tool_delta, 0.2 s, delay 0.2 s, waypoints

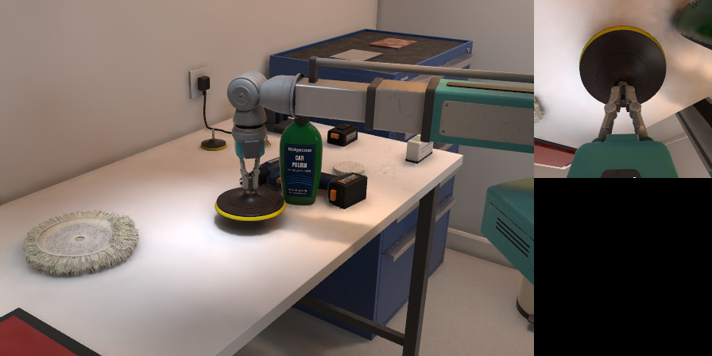R -34 501 1146, 1 100 0, 99 -1 15, 5. Camera 1388, 0 39 92, 100 0 0

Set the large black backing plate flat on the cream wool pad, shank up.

R500500480501500500495
